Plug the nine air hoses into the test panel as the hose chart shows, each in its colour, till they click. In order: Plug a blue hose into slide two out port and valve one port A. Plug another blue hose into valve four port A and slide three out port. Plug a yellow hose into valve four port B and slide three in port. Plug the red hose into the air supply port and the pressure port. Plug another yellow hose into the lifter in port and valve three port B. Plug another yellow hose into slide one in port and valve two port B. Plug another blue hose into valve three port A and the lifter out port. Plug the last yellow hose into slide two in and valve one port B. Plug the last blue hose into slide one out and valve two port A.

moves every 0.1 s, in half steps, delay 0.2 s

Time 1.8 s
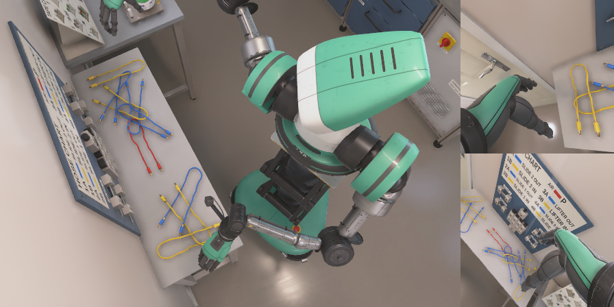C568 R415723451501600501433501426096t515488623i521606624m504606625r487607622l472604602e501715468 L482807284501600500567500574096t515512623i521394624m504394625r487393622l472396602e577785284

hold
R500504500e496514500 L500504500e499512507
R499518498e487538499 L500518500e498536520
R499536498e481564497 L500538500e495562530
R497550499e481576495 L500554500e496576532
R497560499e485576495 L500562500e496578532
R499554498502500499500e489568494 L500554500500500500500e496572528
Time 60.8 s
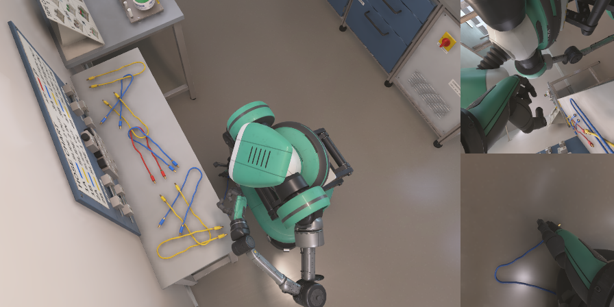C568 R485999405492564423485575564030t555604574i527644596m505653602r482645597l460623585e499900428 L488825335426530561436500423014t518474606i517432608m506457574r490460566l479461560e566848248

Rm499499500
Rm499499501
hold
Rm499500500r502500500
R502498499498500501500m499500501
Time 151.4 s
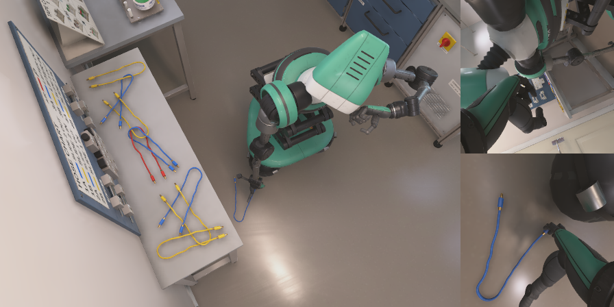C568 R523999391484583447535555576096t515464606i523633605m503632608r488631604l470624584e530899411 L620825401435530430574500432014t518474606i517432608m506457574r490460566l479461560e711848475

Ri486492504m512502498
Ri486492503m513502498
Ri486492503
Ri485492503
hold
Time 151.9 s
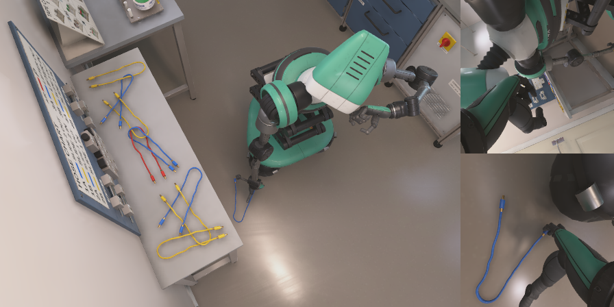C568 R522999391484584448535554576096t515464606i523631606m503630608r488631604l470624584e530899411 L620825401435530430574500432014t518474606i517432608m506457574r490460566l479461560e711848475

Ri485492503m514504498 B499499501
Ri484492503 B497498503
Rm515504497 B495496504
B494496505
Ri483492502m515505496 B494495505
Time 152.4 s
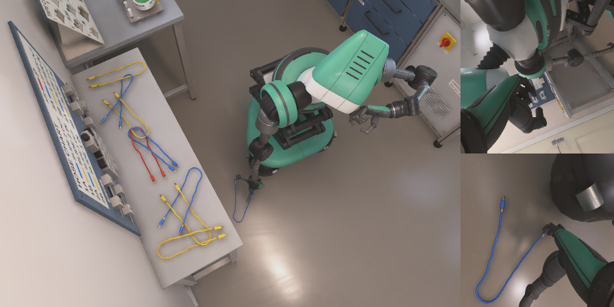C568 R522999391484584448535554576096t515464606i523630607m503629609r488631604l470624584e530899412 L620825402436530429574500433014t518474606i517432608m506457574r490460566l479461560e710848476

B493495506
Ri482491502m516505496 B492494507
B492493508
B492493508
Rm517506496 B491493508
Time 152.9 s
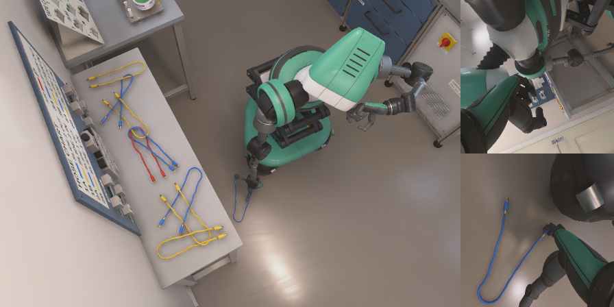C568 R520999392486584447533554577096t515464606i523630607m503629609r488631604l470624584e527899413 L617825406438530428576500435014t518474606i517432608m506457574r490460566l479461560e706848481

Ri481491502m517506495 B491493507
B491493507
Ri480490502m518506495 B492494507
R500500500 B493495507
Ri479490503 B494495506
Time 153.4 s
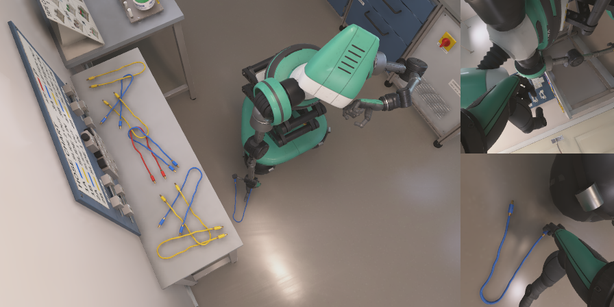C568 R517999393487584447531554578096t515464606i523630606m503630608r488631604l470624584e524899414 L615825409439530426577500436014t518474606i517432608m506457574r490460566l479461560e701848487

Rm519506495 B494496505
Ri479489503 B495496504
Ri478489503
Ri478488503 B498498501
Rm520505495 B497498502
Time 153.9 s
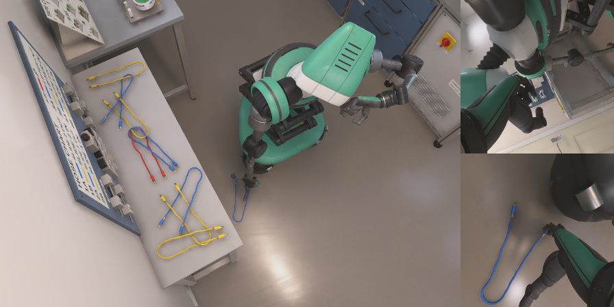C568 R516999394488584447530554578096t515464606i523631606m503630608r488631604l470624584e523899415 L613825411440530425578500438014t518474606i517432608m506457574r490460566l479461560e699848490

B490493509
B480484518
B468474529
Ri477488503m521506495 B460467536
B455463540
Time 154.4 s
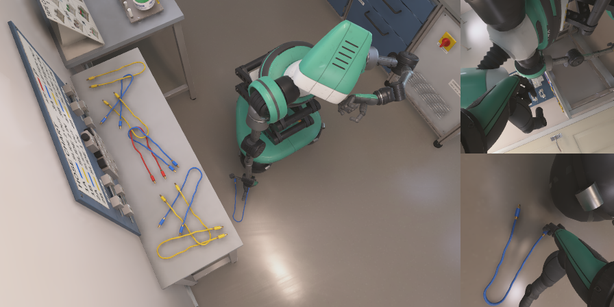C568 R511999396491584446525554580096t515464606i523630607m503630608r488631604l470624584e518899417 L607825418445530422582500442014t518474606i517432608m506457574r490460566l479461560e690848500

Ri478487503 B455463540
Rm522505495 B460467537
B468473530
B478482520
hold
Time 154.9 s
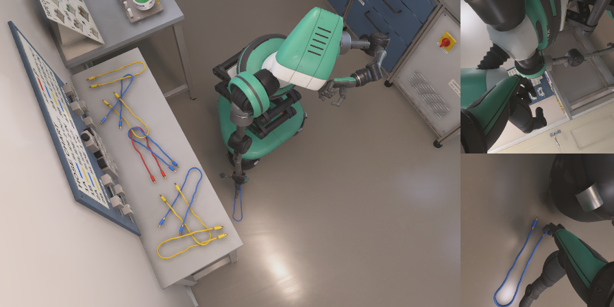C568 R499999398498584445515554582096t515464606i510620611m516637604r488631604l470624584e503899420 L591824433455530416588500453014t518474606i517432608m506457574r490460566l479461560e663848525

Ri501508497m494495504
Ri505511495m488494505
Ri506510496m488494505
Ri506506496
Ri504506496
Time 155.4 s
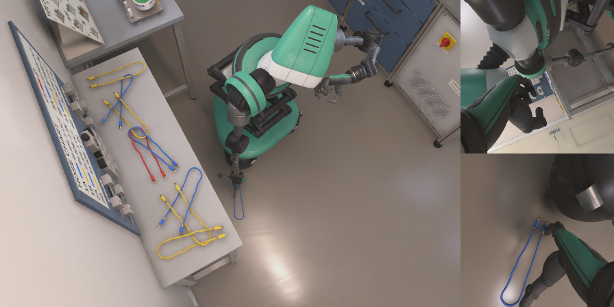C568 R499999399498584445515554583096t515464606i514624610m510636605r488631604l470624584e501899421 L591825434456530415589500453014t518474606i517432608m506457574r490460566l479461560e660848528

Ri504505497m497495503
Ri503504498m497496502
Ri503502499m497498501
hold
hold
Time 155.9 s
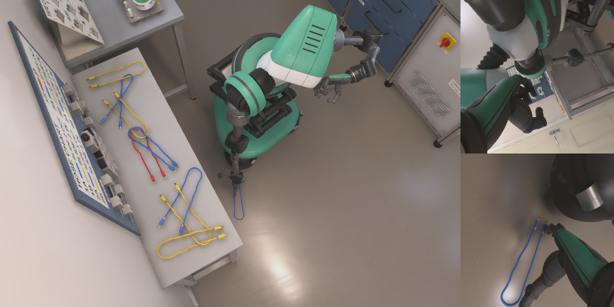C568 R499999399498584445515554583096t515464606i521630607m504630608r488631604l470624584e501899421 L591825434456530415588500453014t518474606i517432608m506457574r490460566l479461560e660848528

B498496500
B495487500
B491478500
B491478500
B494487500
hold
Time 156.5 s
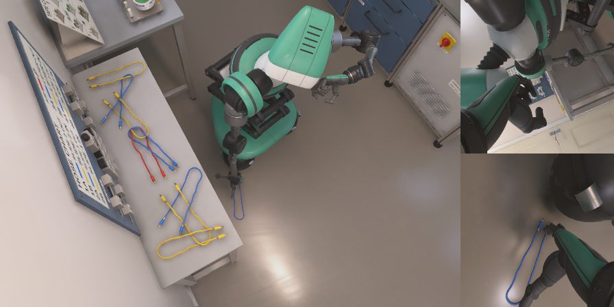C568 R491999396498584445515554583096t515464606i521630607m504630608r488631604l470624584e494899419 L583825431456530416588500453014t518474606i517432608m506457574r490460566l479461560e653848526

hold
hold
hold
hold
hold
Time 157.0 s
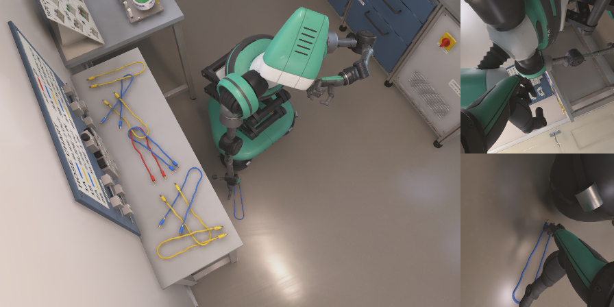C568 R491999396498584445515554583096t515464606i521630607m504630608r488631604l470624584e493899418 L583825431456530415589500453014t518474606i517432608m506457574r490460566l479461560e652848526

hold
hold
hold
R503500503499498498500
R510502509494494496500
R521504519489488494500
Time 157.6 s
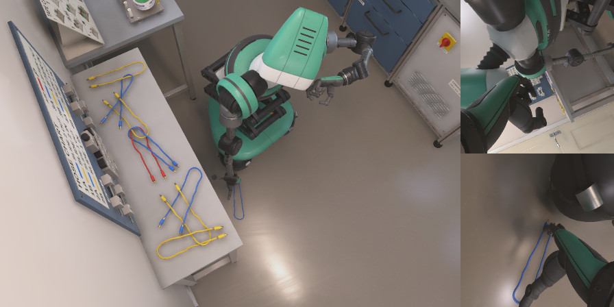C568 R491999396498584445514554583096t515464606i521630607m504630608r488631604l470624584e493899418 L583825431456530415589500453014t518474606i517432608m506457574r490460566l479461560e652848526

R532502526484482492500
R541496526480478493500
R543486521475476497500e468494491
R547476515475474502500e466492492
R538470508477478507500e467492494
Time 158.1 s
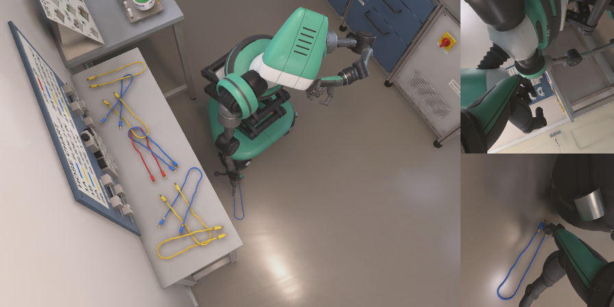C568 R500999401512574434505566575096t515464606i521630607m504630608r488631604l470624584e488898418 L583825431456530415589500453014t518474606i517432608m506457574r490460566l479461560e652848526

R535470501482480508500e474494495
R524478501488486507500e481496497
R513486499493492505500e488498498
hold
hold
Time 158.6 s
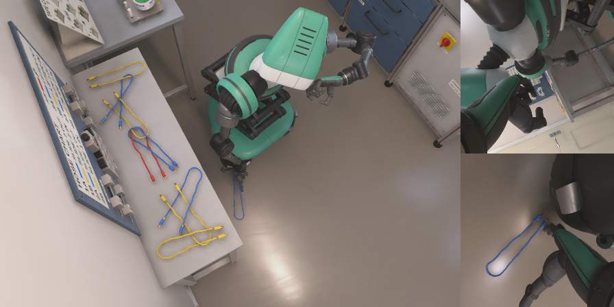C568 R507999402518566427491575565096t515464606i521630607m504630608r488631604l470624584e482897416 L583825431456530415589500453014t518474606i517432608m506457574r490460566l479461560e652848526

hold
hold
B502504500
B504509500
B505511500
hold
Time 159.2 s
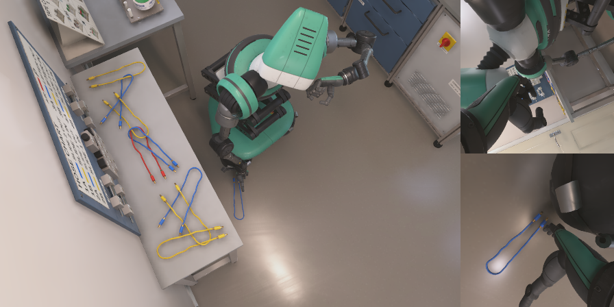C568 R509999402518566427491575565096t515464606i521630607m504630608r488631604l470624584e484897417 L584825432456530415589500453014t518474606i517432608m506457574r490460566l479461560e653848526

hold
hold
hold
hold
hold
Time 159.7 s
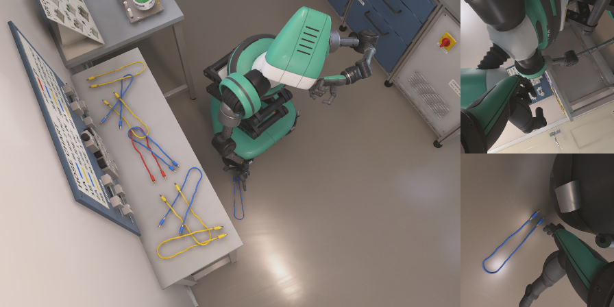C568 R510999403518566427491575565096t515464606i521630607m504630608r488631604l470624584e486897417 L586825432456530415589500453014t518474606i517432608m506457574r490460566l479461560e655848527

hold
hold
R498502501
R488508503
R474518504e514508518
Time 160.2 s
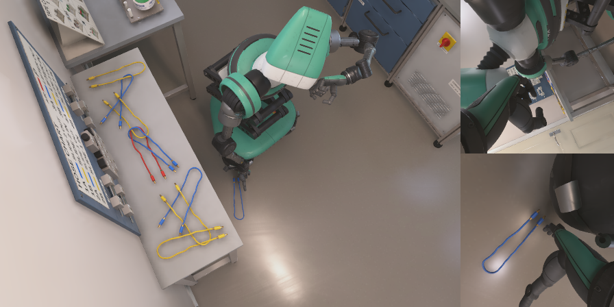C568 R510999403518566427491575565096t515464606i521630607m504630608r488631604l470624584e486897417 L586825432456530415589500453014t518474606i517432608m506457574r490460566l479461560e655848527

R466522506e520510522
R469520504500498500500e519510520
R480512504e512506513
hold
hold
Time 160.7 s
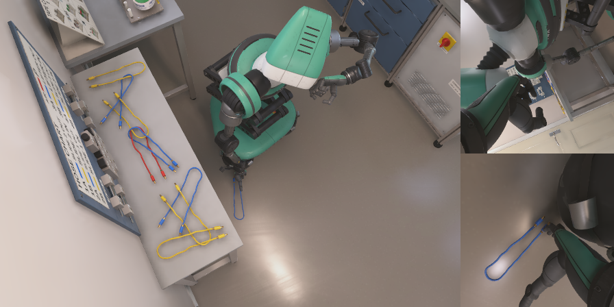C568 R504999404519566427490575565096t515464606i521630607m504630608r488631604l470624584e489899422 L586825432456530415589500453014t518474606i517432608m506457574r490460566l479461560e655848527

hold
hold
R500502500
R502506499
R500512500
R501512502
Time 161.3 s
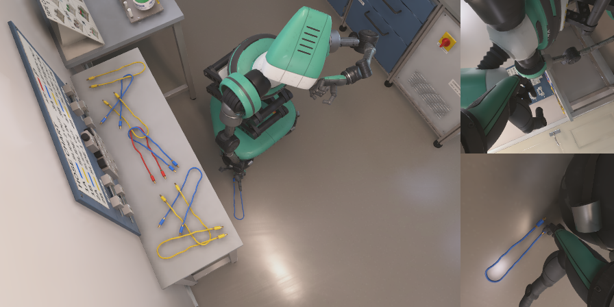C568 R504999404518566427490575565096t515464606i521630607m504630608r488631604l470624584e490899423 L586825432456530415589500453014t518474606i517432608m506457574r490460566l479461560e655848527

R499508503
hold
R500500500i497501500
hold
Ri496501500m502501500
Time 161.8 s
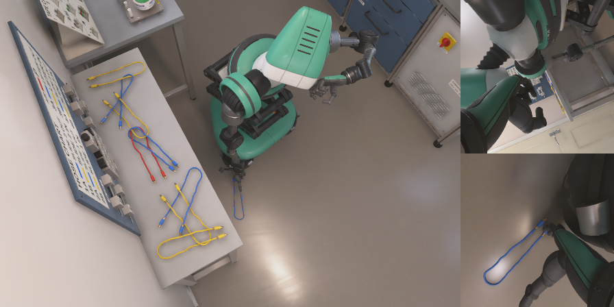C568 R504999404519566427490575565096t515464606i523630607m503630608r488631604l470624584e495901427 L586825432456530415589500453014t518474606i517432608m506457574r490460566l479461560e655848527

Ri496500499
Rm503502500
Rm503502499
R501500497497500499500i495500499m504502499
R503502497
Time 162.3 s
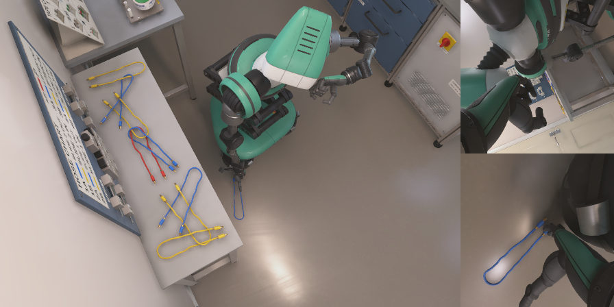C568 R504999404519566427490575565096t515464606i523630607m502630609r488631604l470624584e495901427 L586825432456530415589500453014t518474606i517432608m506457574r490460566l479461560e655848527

R504504498m505502499
R500504500e530504520
R498502501498500501500i494499500m506502499e525504520
R497500499498500501500m507504499e517502515
Ri493500500
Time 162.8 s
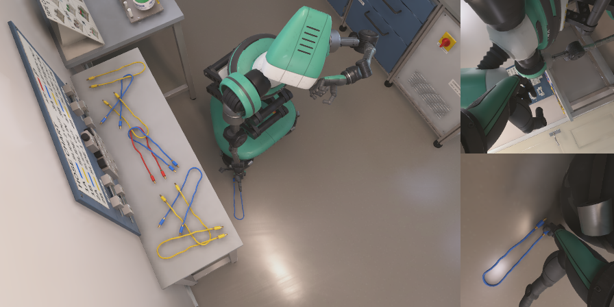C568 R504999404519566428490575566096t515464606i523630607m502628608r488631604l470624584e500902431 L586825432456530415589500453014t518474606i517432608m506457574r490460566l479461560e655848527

Rm508505499
hold
Ri492500499m509505498
Rm510506498
R500500500
R504500500i491501499m511506498
R505500502m511507497
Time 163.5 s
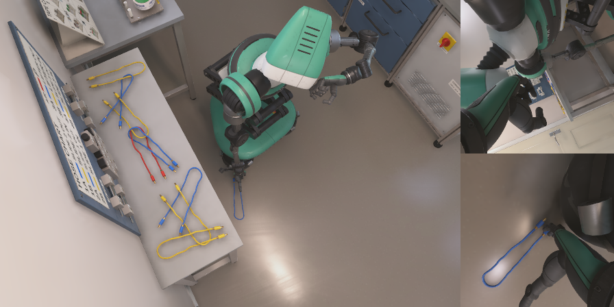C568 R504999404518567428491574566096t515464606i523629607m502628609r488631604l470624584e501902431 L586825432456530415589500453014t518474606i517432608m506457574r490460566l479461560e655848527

R504498500i490501499m512507497
R503498501m512507497
Rm512508497
Ri489500498m512508496
Ri488500498
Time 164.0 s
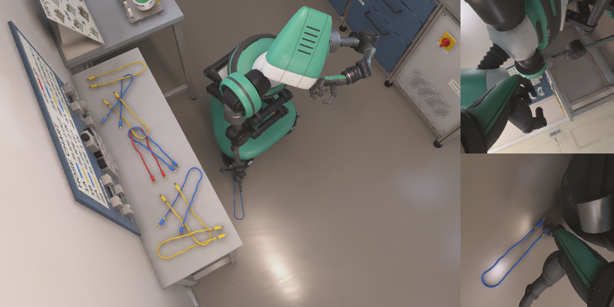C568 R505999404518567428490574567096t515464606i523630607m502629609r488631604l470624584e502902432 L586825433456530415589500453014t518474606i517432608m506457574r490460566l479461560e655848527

Rm513508496
Ri487500499m513508496
Ri487499499m514508495
R501498502i486499499e487498495
R500496500m514509495e478498488
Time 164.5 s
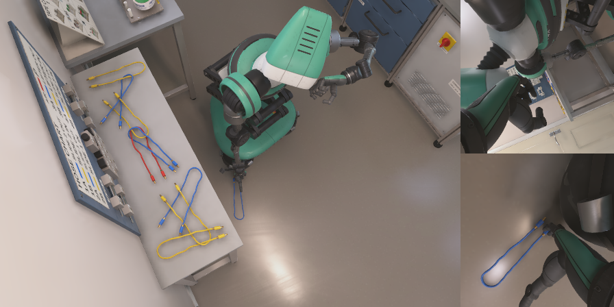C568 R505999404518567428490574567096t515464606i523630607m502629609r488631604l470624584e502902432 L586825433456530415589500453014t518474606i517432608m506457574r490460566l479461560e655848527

R499496498497502497500i485499499e468496481
R498492496i485498499m515508495e461494475
R498490494500500500500e455492469
R498486494i484495501e454488467
R498484494503500501500m516503497e457488468
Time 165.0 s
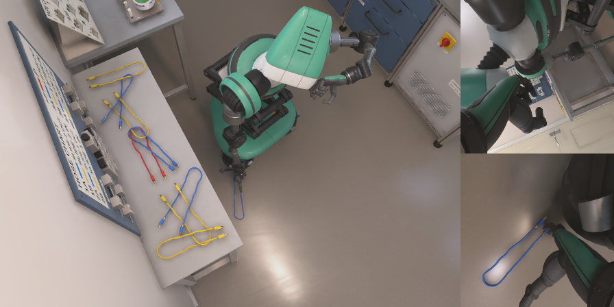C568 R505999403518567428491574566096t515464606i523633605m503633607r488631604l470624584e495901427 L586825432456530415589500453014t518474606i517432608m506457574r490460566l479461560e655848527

R500484496504498500500i483492503e463488474
R500488496504498500500i483491504m516501498e473490483
R501492497i483490504e485494491
Ri482490504m516501498e494498496
Ri482490504m517501498
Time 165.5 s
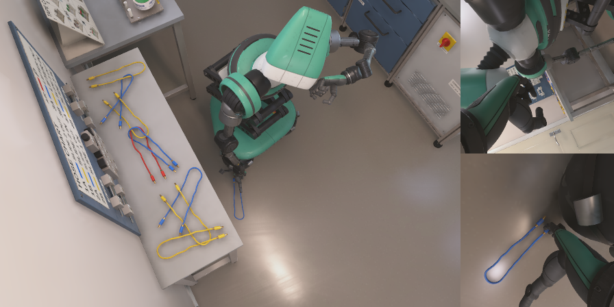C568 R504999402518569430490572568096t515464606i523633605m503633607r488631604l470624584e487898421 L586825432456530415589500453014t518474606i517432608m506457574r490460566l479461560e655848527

Ri482490504
Ri482490503m517502498
Ri481490503
Rm518502498
Rm518503497
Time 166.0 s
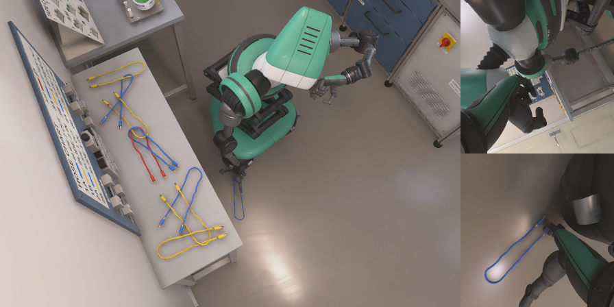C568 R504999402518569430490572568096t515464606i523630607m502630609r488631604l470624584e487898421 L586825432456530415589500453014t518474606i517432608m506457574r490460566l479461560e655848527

Ri480490503
Ri480490502m519504496
R497500499i479490502
R493500499
R487500499501502502500m520504496
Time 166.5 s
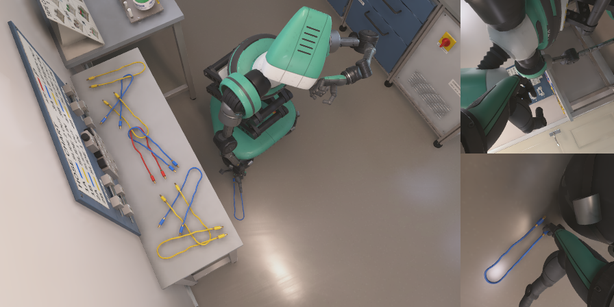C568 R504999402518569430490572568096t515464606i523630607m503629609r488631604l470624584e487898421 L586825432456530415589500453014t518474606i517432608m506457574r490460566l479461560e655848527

R478500500i478490502
R476500499m520505495
R471502499500502500500i477490501
R476502499m521505495
R480502499m521505495
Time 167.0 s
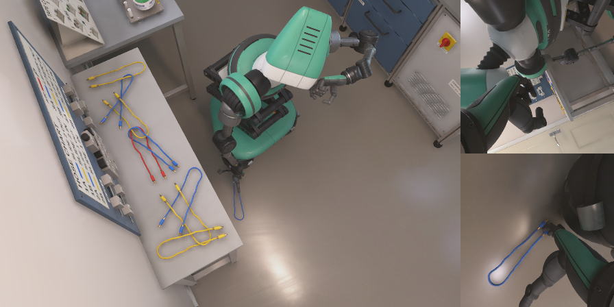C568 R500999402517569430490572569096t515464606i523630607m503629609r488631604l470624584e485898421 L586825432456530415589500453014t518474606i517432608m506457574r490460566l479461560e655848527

R487502501
Ri477490502m522505495
hold
Rm522505494
hold
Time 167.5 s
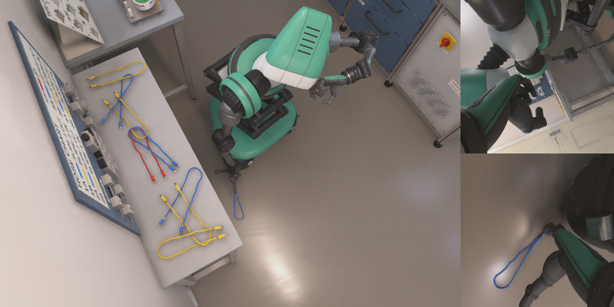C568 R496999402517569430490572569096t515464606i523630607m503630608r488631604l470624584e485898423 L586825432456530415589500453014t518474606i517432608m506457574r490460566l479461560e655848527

Rm523504495
Ri477489503m523504495
R501500502497502499500
R501502502i477488503
R499502503497500499500
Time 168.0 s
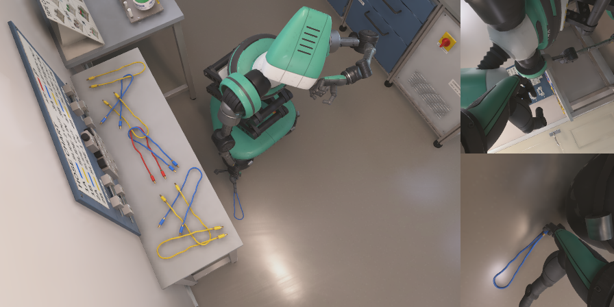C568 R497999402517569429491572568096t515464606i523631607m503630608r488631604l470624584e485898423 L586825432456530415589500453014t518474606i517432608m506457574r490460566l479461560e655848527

R496502502
R498504501
Rm524506495
R500500500500500500500m524508495
R503498497496500500500i478492500m524509494
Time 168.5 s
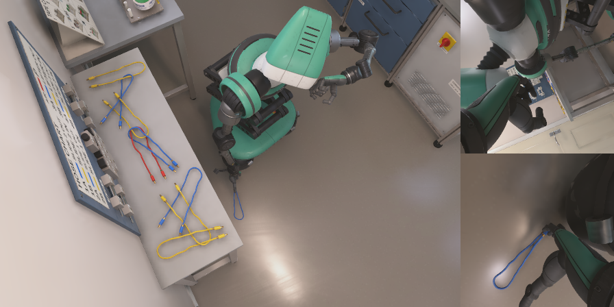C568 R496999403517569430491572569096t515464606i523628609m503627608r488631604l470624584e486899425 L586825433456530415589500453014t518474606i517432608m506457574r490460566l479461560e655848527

Rm524510494
Ri478493499m524510493
Ri477494499
Ri477494499m524510493
Ri477495499m524511493
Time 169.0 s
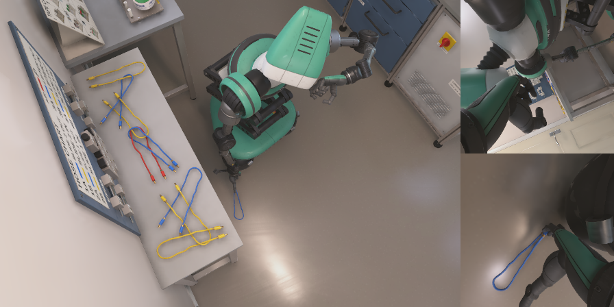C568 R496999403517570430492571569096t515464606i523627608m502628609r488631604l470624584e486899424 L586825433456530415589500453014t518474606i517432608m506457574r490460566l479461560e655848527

Rm525511492
Ri477495499
Ri477495499
Ri477496499m525510492
hold
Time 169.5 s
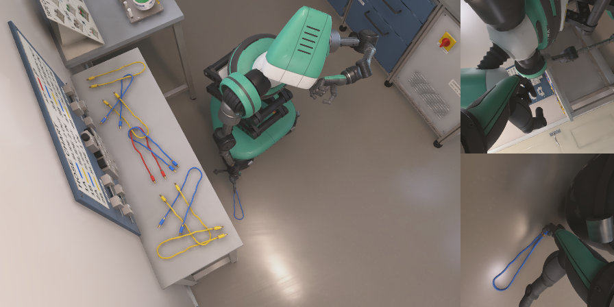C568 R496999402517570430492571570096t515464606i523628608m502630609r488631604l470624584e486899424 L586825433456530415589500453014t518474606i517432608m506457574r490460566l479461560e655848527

Ri477496498
hold
Rm525503495
Ri500502499m498494504
Ri506504498m486491507
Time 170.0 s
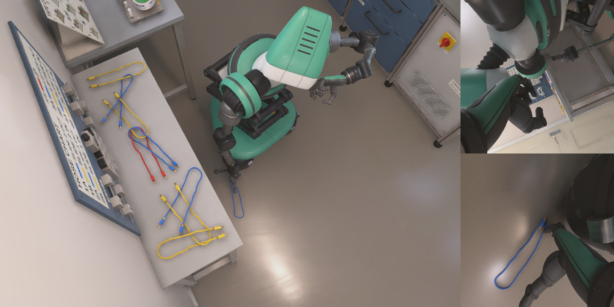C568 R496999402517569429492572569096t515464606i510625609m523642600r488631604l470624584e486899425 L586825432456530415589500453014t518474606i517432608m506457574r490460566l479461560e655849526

Ri508505498m485491507
Ri508504498m490493505
R499500498i506504498
R500500496i503503498m497496502
hold
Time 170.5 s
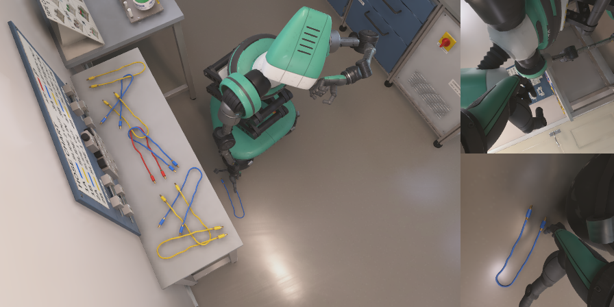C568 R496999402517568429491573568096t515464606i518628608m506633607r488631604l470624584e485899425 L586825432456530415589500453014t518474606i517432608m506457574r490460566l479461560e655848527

R501498497
R498498496i501500500
hold
R499500498
hold
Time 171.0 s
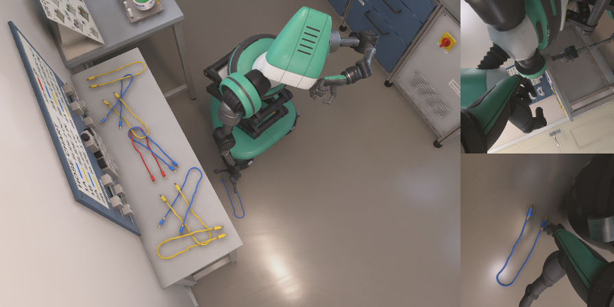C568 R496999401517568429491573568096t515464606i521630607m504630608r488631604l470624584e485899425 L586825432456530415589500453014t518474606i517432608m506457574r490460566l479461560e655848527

hold
R498500501500502500500
R484496504498514501500
R457488511498536501500
R431480517496554502500e448484495
R426476520496558500500e445480492
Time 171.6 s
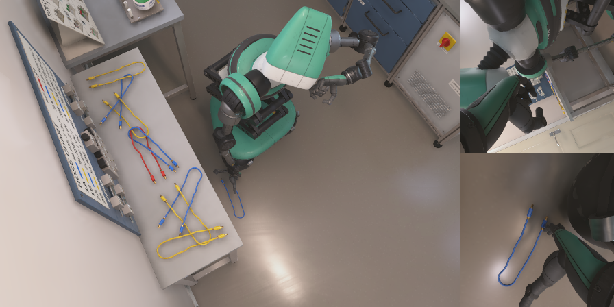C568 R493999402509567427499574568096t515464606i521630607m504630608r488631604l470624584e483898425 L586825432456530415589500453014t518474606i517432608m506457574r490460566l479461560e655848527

R444480517496546500500e458484493
R470488510498524501500
R491496504498508501500
hold
hold
